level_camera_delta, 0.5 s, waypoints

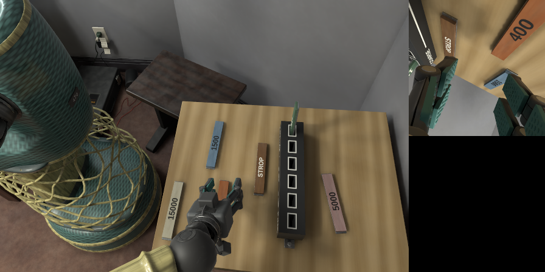R -19 759 314, 24 60 76, -97 22 14, 54. Camera 850, -7 85 52, 100 9 0

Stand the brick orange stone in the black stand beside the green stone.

R484534483503503525500
